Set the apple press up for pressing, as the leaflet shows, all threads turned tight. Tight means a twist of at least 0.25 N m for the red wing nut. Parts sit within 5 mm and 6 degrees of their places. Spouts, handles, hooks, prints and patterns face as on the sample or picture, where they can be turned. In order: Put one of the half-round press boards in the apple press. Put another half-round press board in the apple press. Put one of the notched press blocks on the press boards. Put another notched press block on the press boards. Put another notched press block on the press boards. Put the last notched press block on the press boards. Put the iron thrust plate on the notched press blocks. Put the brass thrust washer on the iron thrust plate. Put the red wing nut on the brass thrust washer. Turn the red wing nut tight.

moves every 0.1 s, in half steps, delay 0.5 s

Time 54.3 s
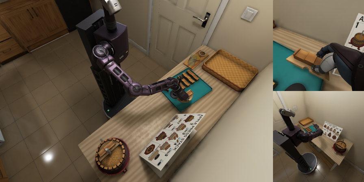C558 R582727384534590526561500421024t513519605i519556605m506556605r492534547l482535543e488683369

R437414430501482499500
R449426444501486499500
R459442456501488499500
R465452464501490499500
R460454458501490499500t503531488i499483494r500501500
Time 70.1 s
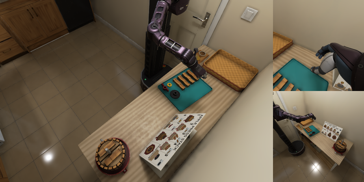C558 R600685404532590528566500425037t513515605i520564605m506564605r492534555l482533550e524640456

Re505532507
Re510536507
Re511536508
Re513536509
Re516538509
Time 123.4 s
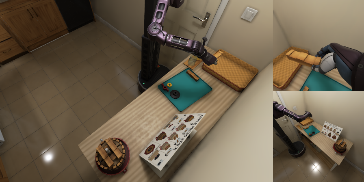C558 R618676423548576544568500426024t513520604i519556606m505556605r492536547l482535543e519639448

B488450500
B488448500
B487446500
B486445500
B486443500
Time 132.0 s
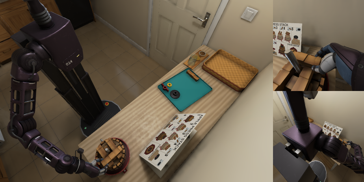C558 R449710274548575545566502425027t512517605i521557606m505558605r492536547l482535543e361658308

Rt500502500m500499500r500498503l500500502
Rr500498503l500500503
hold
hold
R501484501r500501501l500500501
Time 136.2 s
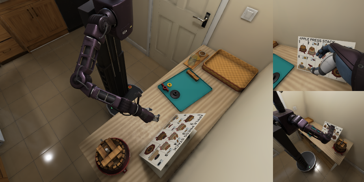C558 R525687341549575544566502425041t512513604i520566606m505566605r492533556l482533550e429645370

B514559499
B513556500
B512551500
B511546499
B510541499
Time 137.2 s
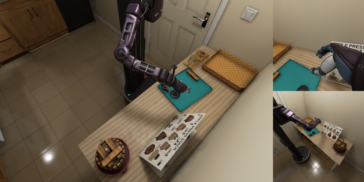C558 R574687383549575544565502424041t512513604i520566606m505566605r492533556l482533550e478645413

B502507500
hold
hold
hold
hold
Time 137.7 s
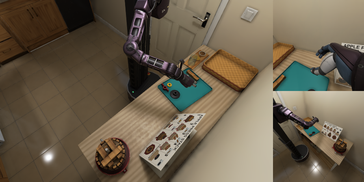C558 R584687392549575544565502424041t512513604i520566606m505566605r492533556l482533550e488645422

hold
R502502504
R500512503e500512500
R500526500e500528500
R501540501e500540500
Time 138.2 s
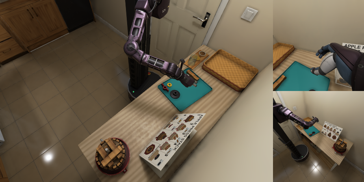C558 R584687392549575544565502424041t512513604i520566606m505566605r492533556l482533550e488645422

R501550501e501548501
R500554503e500550503
R500546503e499546501
R500542503e500544500
R501540501e500542500
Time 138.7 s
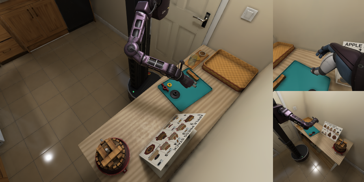C558 R584692392549575544565502424041t512513604i520566606m505566605r492533556l482533550e489650422

R501542501e500542500
R500542503e500542500
R500540503e499542501
R500538503e500540500
R500532503e499538499
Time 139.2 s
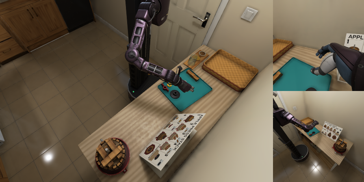C558 R584705392549575544565502424041t512513604i520566606m505566605r492533556l482533550e489663422

R501522501e497530497
hold
hold
hold
hold
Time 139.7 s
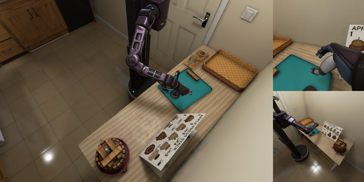C558 R584716392549575544565502424041t512513604i520566606m505566605r492533556l482533550e489674422

hold
R511500518499494501500
R525500535497488503500
R540498554495482506500
R552500573492476506500
R568502592488462508500
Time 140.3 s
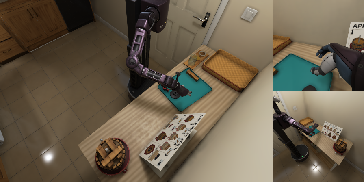C558 R584717392549575544565502424041t512513604i520566606m505566605r492533556l482533550e489675422

R577504603484450512500
R572506596479444511500
R560508583479442508500
R545508561481448507500
R533508548482454505500
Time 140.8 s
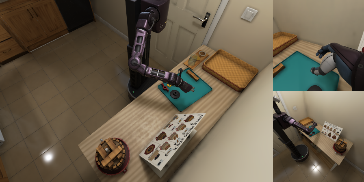C558 R593717405539579547576501435041t512513604i520566606m505566605r492533556l482533550e497679422

R534514549483456501500
R539520559483456501500
R547522568482456500500
R549522571481454497500
R540520560484460497500
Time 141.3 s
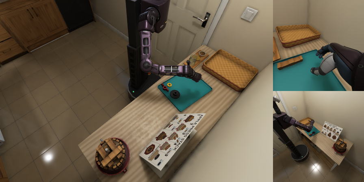C558 R608720425508590543598501478041t512513604i520566606m505566605r492533556l482533550e517683422

R531520549487466497500
R528530547486464495500
R530546548484460494500
R522564538485462492500
R514572526488468492500
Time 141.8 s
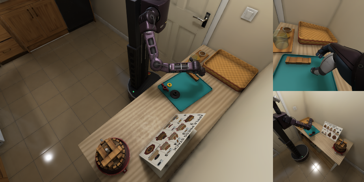C558 R619726442493596527597501522041t512513604i520566606m505566605r492533556l482533550e534685427

R505560512494480495500
R502540504
R499520501
hold
hold
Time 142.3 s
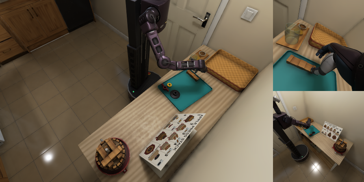C558 R625737451491599514586500550041t512513604i520566606m505566605r492533556l482533550e545688435

hold
hold
R501516501
R501534501
R500540503
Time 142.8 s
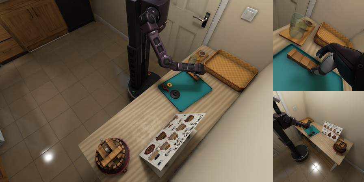C558 R625745452492599512583500555041t512513604i520566606m505566605r492533556l482533550e546689437

R500536503
R499530501
R500522503
R501512501
R501504501
hold
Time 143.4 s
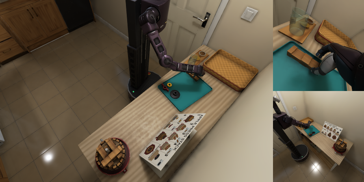C558 R626751451492599512583500555041t512513604i520566606m505566605r492533556l482533550e548691441

hold
Rt500506500i500493499m500494500
Rt500512500i500487499m500488500
Ri500487500m500488500
Rt501502500i499499500m500499500
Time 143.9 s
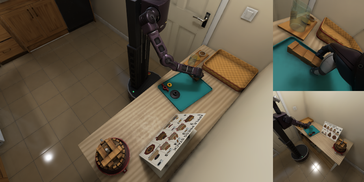C558 R626756451492599512583500555041t512513604i520566606m505566605r492533556l482533550e550692442

Rt501512497i498496499m500497498r500501498l501500499
Rt503524492i498492497m499492496r500500497l501500498
Rt503528489i498487495m499488494
Rt503526490i499486495r500500498l500500498
Rt503527490i498483495m500485494r500500498l500500498
Rr500500498
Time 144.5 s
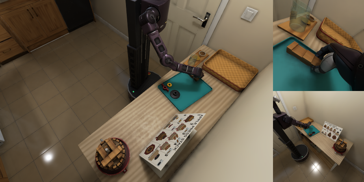C558 R626756451492599512583500555028t512518605i520558606m506558606r492533556l482533550e550691442

Rr500500498l501500498
Rt503528489i499484495m499486495r500500498
R500492503
R500478503r500500498l500500498
R499460501
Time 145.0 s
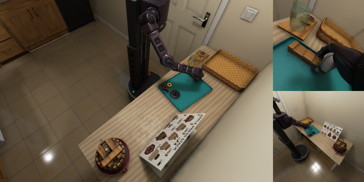C558 R626756451492599512583500555024t513521604i519558605m505558604r492534552l482533547e550692442

R499444501
R500434503
R500434503r499501499l500501500e490478469
R500444503
R500460503
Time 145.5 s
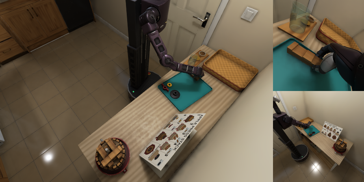C558 R626751451492599512583500555024t512521604i520557605m505558605r492533549l483533544e548691440

R499476501
Rr500501499l500501499
hold
R500500503
hold
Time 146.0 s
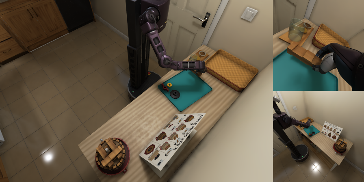C558 R626737451492599512583500555024t512521604i520557605m505558605r491534548l482534544e545687434

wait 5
B500498499
B499492497
B498483494
B497473491
B496465488
